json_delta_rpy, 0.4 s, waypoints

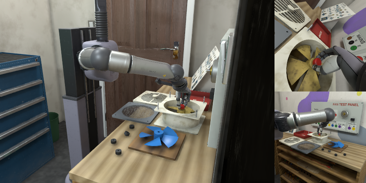R 530 -96 77, 0 -1 -100, 29 96 -1, 21, tips 13 23 104, 20 56 105, 5 57 105, -9 36 47. Base. Camera 717 -1015 463, -39 86 -33, 91 41 0

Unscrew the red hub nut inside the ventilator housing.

{"arm": {"position": {"x": 0.9, "y": 0.2, "z": 0.3}, "rotation": {"roll": 0.4, "pitch": -0.1, "yaw": 55.4}, "grip": 0.07, "thumb": {"thumb_x": -0.7, "thumb_y": 13.1, "thumb_z": -3.9}, "index": {"index_x": -0.2, "index_y": -5.6, "index_z": -1.1}, "middle": {"middle_x": -0.3, "middle_y": -6.6, "middle_z": -2.5}, "ring": {"ring_x": 0.0, "ring_y": -0.1, "ring_z": 0.1}}}
